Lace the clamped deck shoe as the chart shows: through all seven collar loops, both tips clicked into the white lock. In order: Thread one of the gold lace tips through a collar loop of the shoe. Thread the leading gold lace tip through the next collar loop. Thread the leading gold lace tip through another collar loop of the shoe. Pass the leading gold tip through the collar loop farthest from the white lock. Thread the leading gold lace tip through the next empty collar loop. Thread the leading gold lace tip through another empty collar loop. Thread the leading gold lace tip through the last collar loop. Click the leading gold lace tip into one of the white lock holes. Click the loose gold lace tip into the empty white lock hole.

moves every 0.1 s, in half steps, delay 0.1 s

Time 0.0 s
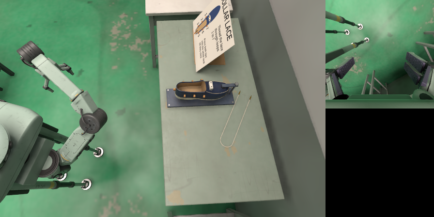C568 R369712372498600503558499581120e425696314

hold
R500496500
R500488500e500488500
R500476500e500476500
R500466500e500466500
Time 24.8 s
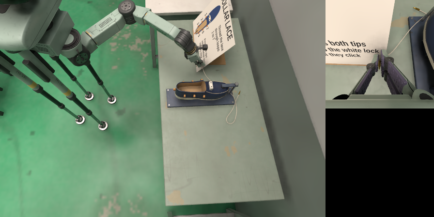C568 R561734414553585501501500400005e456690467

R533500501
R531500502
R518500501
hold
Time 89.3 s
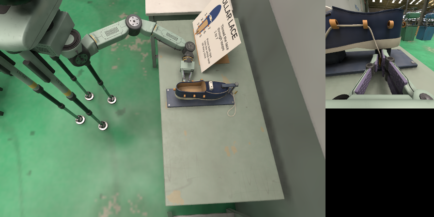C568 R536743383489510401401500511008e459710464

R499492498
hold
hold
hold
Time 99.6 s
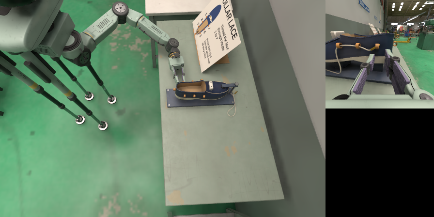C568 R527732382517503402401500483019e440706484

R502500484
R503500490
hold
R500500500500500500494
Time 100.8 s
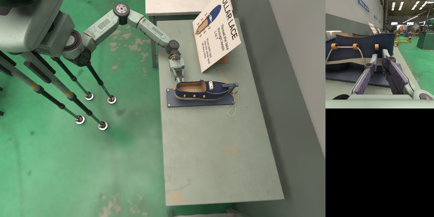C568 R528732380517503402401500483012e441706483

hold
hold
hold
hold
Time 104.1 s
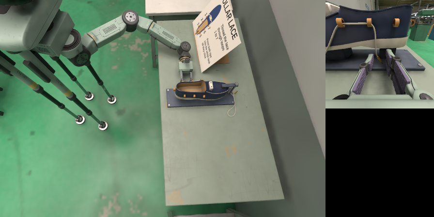C568 R538744382504513401400501496031e455707470

R497500497500500500489
R494502498
R494498500500500500493
R492500500
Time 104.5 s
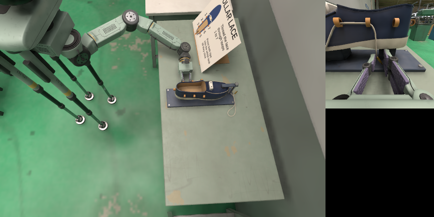C568 R537744381504513401400501496019e454706471

R494500500500500500495
hold
R498500499
R498500499
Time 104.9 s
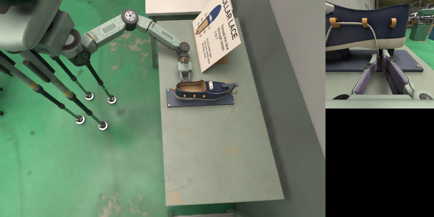C568 R536744381504514401400501496012e454706471

hold
hold
hold
R500500500500500500488
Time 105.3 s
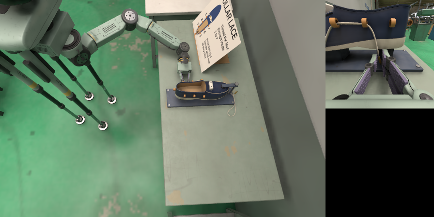C568 R536744381504513401400501496012e453706471

hold
hold
hold
hold
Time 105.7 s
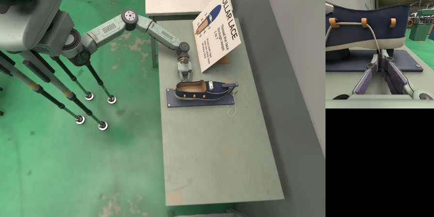C568 R536744381504513401400501496005e453706471

hold
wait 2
R498500506502498501500
R496498514506496502500
R491496512514492502500
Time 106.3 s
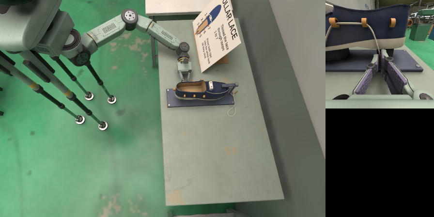C568 R536744382505514401400500495005e452705473

R488496507520488501500
R486496505518488501500
R487498503510492501500
R489498501506494502500
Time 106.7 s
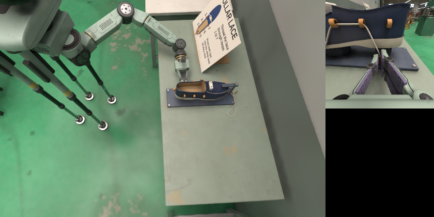C568 R533743383512526404401500487005e448696477

R490498499506494502500
hold
hold
hold
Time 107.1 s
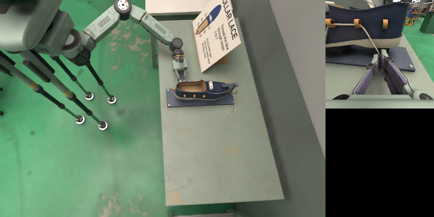C568 R532743383515529406401500484005e446693478

R498500499
R496500501502500501510
R494500500502500501506
R496498499498500499500
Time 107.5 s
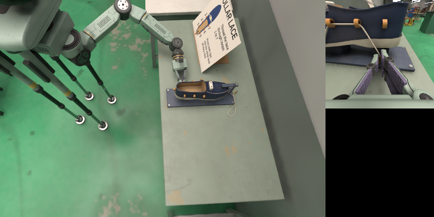C568 R531743383515530406401500484007e446693478

R498498499490500497500
R500496500482500497500
R502496501478500496500e497552512
R502496499478500496500
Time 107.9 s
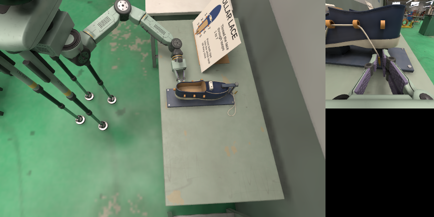C568 R531743383515521404401500484012e445700480

R501496498486500498500
hold
hold
hold
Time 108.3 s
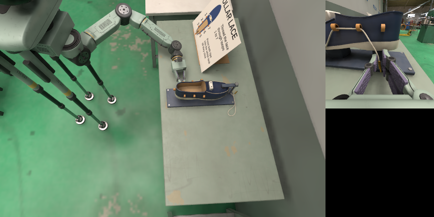C568 R531742383516513402401500484012e444705481

hold
hold
hold
hold
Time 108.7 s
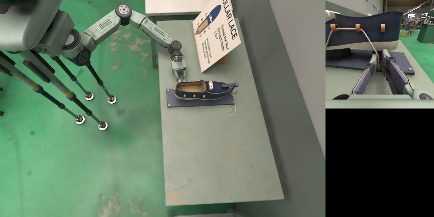C568 R531742383516513402401500484012e444705481

hold
hold
hold
hold
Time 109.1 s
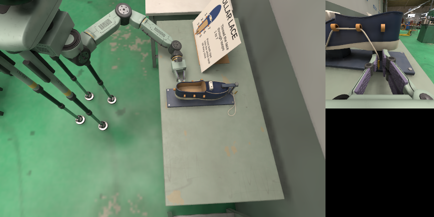C568 R531742383516513402401500484012e444705481

hold
hold
hold
hold
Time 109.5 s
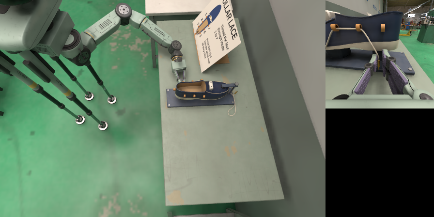C568 R531742383516513402401500484012e444705481

hold
hold
hold
R499498502496490499500
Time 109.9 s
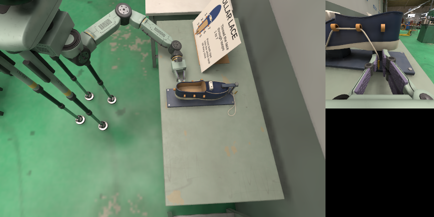C568 R531742383516513402401500484012e444705481

R500496506492480498500
R500496508492476498500
R498496506494478498500
R499498504496486499500
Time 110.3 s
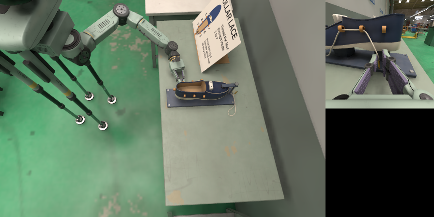C568 R531741384529509405404500471012e437710486

hold
hold
hold
hold
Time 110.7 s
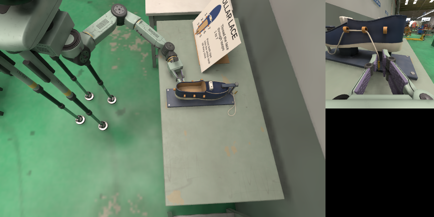C568 R531741384533507406406500467012e436711486

hold
hold
hold
hold
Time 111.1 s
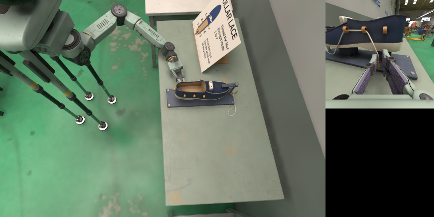C568 R531741384533507406406500467012e436711486

hold
hold
hold
hold
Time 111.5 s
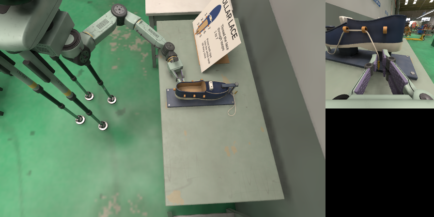C568 R531741384533507406406500467012e436711486

R499500502
hold
R499500504
hold
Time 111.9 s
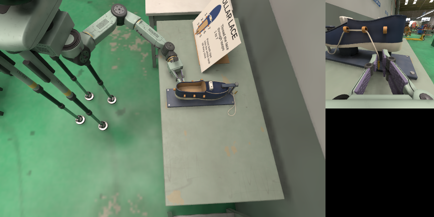C568 R531741385533507406406500467012e436711487

hold
hold
hold
hold
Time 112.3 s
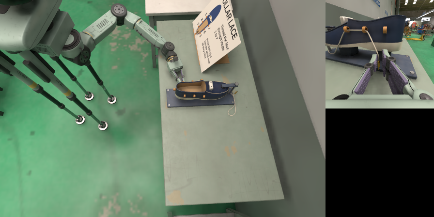C568 R531741385533507406406500467012e435711487

hold
hold
hold
hold
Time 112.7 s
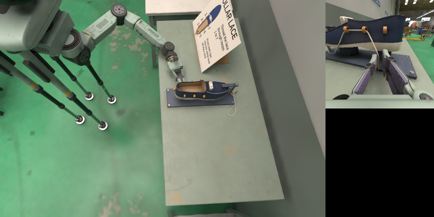C568 R531741385533507406406500467012e435711487

R500498500
hold
hold
hold
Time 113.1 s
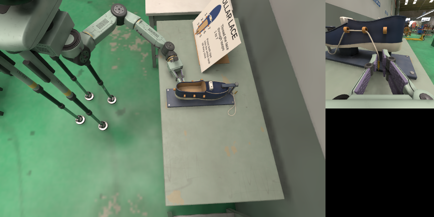C568 R531741385533507406406500467012e435710487

hold
hold
hold
hold
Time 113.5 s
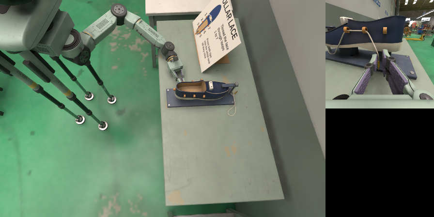C568 R531741385533507406406500467012e435710487

hold
hold
hold
hold
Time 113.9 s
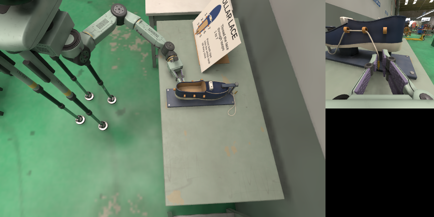C568 R531741385533507406406500467012e435710487

R500500500500500500488
hold
hold
hold
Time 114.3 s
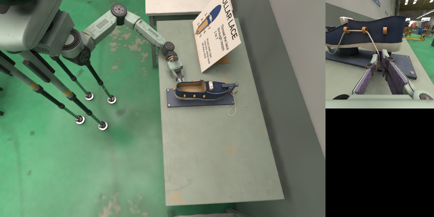C568 R531741385533507406406500467003e435710487

hold
hold
hold
hold
R515492498503504497500e518488488
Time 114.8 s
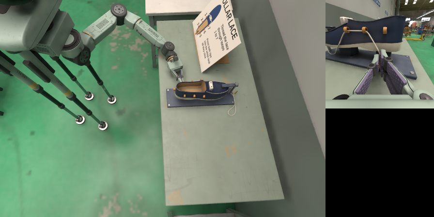C568 R531741385533507406406500467002e435710487

R530486498504508493500e533480478
R533490499503508495500
R532498498503506497500
R532498498503504497500
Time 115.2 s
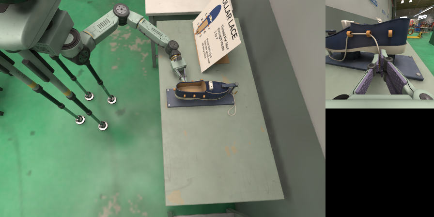C568 R536739385528509404404504472002e442707482

R532498498501504496500
R532500498501504498500
R530502498501504498500
R526502497
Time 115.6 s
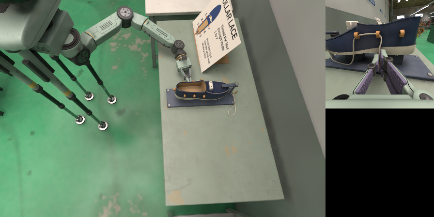C568 R543739384525509404403507475002e448708477

R522504495501502496500
R520504495
R519504497501502498500
hold
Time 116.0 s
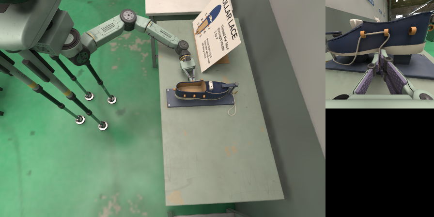C568 R548740384523509403403509477002e452710473

hold
R501502498
hold
R501504498
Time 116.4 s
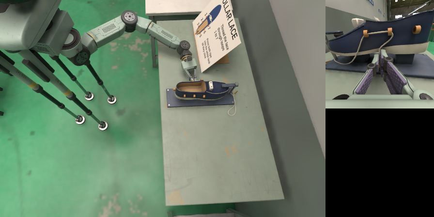C568 R549740384523509403403509478002e452710472

R501504498
hold
hold
hold
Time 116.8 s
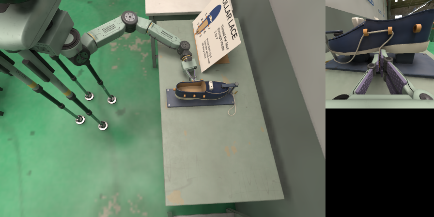C568 R549740384523509403403509478002e453710472

R501502498500502500500
R501502498500506500500
R502502501500508500500
R502500501500506500500
R504500501
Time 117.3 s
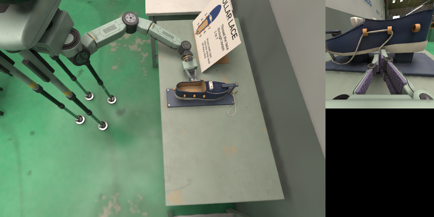C568 R549741384519508402402509482002e454711470

R505498503500502500510
R505500503500502500506
R505500503
R504500501
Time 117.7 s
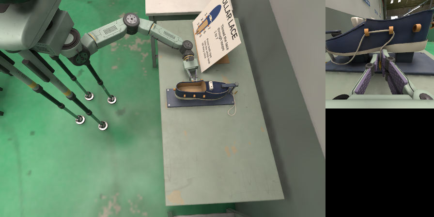C568 R550741384517508402402509484012e456711468

hold
R502502501
R502504501
R500506500e500498500
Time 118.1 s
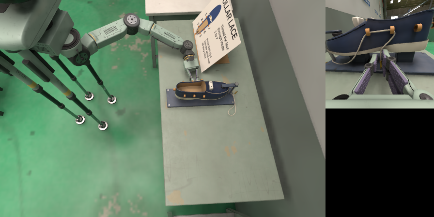C568 R550741384517508402402509483012e456711468

R500504500e500496500
Re502498499
hold
R500502500
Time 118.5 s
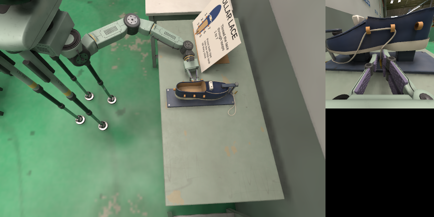C568 R550741384517508402402509483012e456711468

hold
hold
hold
hold
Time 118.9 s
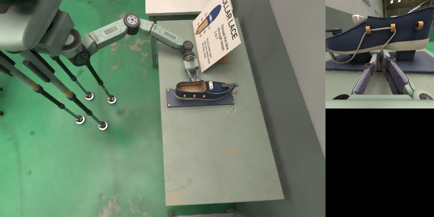C568 R550742384517508402402509483012e456711468

hold
hold
hold
hold
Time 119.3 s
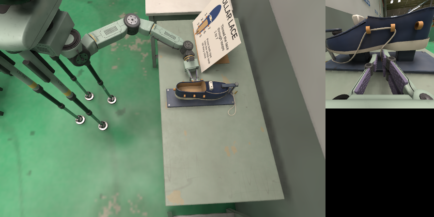C568 R550742384517508402402509483012e456711468

hold
R499502502
R498504501500500500505
R496506501
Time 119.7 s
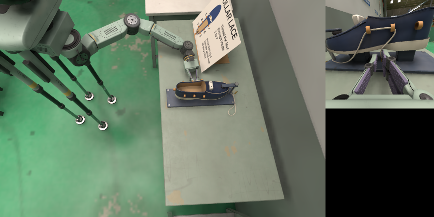C568 R550742385517508402402509483012e456711468

R494504498
R496502501
R498500501
hold
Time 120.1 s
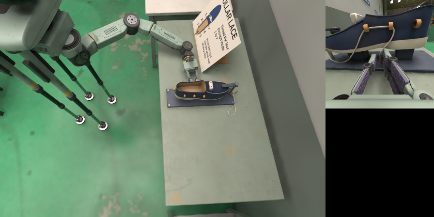C568 R549743384517508402402509483017e455712469

hold
hold
hold
hold
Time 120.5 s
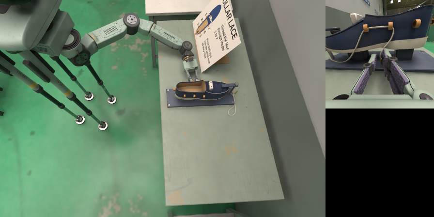C568 R549743384517508402402509483017e455711469

hold
hold
hold
hold
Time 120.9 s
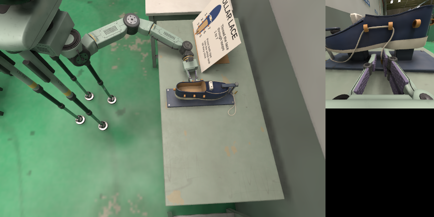C568 R549743384517508402402509483017e455711469

R499498498
R497496497500500500495
R496498499
hold
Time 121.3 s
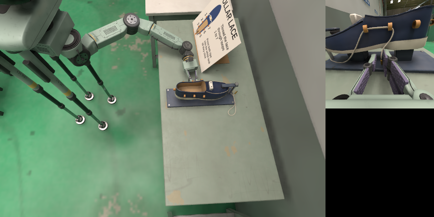C568 R549742384517508402402509483012e455711469

R500500500
hold
hold
hold
